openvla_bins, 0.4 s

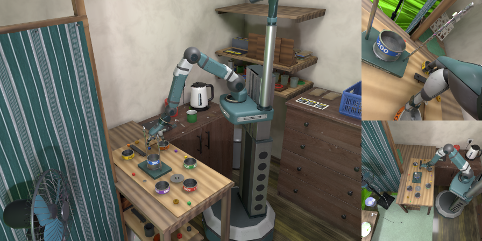R -160 140 1927, 1 83 56, -93 21 -30, 66, tips 15 -8 124, 15 102 125, 6 43 74. Base. Camera 1116, -5 -88 -46

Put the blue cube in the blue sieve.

96 126 173 135 137 136 176 128 128 128 128 128 128 128 128 128 128 128 128
